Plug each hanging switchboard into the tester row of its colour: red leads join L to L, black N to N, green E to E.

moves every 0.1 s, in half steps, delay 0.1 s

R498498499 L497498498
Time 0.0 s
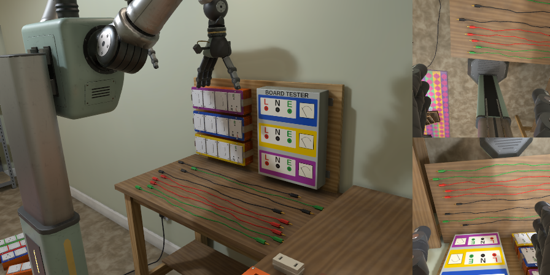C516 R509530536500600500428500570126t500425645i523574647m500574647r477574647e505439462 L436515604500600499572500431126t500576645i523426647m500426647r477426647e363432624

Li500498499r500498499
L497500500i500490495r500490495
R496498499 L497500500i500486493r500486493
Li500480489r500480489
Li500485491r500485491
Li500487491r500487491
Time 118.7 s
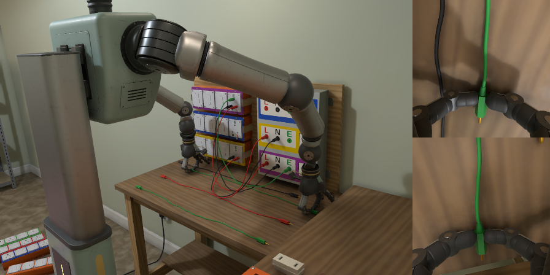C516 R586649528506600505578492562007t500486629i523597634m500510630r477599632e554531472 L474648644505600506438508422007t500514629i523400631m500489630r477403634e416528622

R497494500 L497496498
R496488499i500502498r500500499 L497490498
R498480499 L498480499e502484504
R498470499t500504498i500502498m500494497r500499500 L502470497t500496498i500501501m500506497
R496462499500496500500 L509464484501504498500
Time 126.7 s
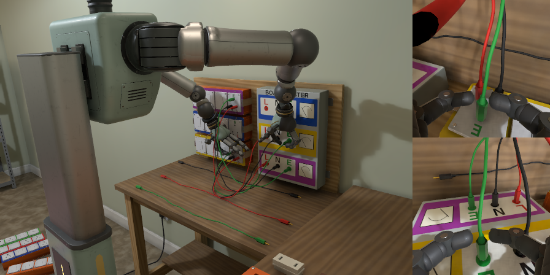C516 R571599572505595531427482566017t500481629i523594636m500516631r477591638e559504481 L520622622543590495436534569016t500518629i523406637m500484631r477409639e428511622

Rt500506500m500495500 Lt500494500m500505500
Lt500495500m500505500
Rt500504500m500495500 Lt500496500m500505500r500498498
Rt500504500m500495500 Lt500497500m500505500
Rm500495500 Lt500497500i500496496m500505500
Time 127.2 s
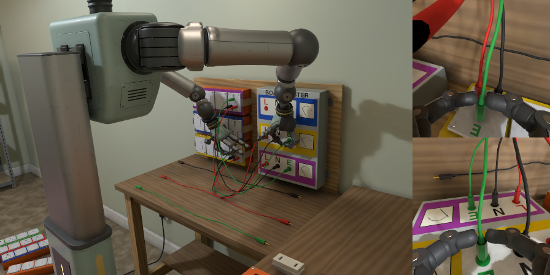C516 R571599572505595531427482566007t500487629i523600631m500512631r477603629e559504481 L520622622543590495436534569006t500513629i523402633m500489631r477398630e428511622

Rt500499500m500499500 Lt500496500m500505500
Rt500504497i500501499m500493496r500498502 Lt500498498m500505497
Rt500508494i500498502m500487491r500495504 Lt500493495i500499499m500513492r500501500
Rt500512492i500494505m500482488r500492506 Lt500488492i500502502m500519486r500504503
Ri500492506r500493505 Lt500487492i500505504m500520486r500506505
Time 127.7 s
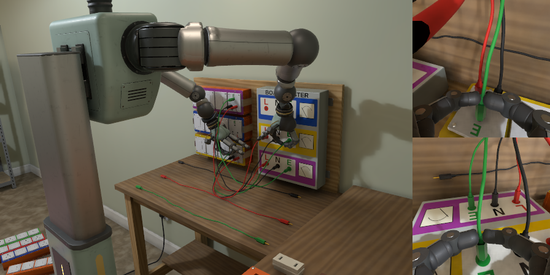C516 R571599572505595531427482566003t500488629i523600631m500509630r477602630e559504481 L520622622543590495436534569001t500511629i523402633m500492631r477400632e428511622

Rt500509495i500492506m500486491r500494505 Lt500489493i500505504m500517488r500505503
Rt500505497i500493505m500491495r500493504 Lt500489493m500518488r500503502
R499496502t500505498i500493504m500492496r500493504 L502496501t500488492i500504503m500519487
R501494506r500493504 L503496502r500506504
R504494508i500496503m500491495r500493504 L505494506
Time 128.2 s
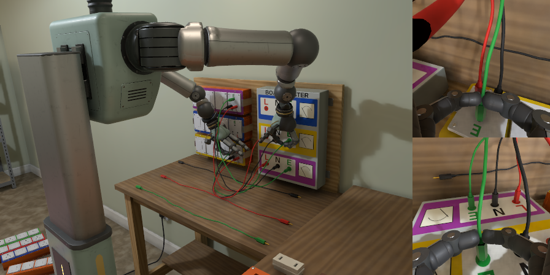C516 R571599572505595531427482566001t500489628i523589640m500508630r477589639e559504481 L520622622542590495436534569000t500510629i523408638m500493631r477409638e428511622

R509494512t500507496i500494503m500489494r500494504 L509494512
R512494514t500508495i500495502m500487492r500493504e495490521 L512494514
R514494515t500509495i500499500m500485491r500493503e496494522 L514494518
R513494517t500510494i500498501m500484490r500495502e496500519 L517492520i500501501e518500493
R516494519t500511493i500496502m500482488 L521490523
